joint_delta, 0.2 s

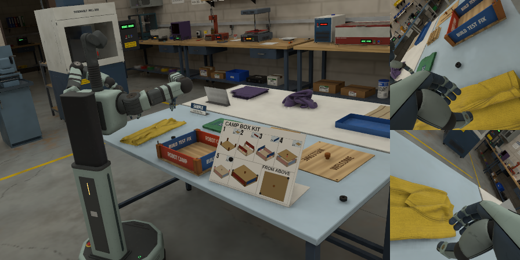R joints 105 49 81 101 55 -1 -67, 551 -166 960, -5 7 -100, 84 54 -1, 32, tips 13 17 104, 18 62 105, 3 62 105, -11 62 102. L joints 129 31 51 127 20 -10 -67, 374 14 950, -9 -1 -100, -23 97 1, 32, tips 13 -17 104, 17 -62 105, 3 -62 105, -10 -62 102. Torso joints 706. Base. Camera -1409 -1310 1613, 84 42 -34, 41 -90 -10

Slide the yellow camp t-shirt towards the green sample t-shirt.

R501502501505501502503500t500500500i500500500m500500500r499500501 L500505499503498501498500t500500500i500499501m501500499r500500500 B461525468
